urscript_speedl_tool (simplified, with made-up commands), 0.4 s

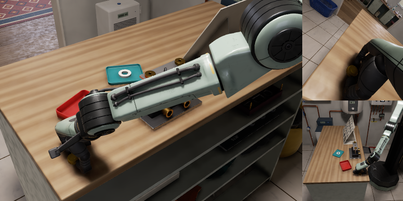R -178 630 551, 0 100 0, -60 0 80, 25, tips 22 26 129, 22 88 130, 8 53 89, -13 48 79. Camera 628, 1 62 79, 100 -2 0

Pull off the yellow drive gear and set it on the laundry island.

speedl(in_tool([-0.001, 0.003, -0.016, 0.00, 0.00, 0.00]), a=5)
rq_move(193)
set_thumb([0.000, -0.004, -0.001])
set_index([0.000, 0.003, -0.001])
set_middle([0.000, 0.000, 0.000])
set_ring([0.000, 0.000, 0.004])
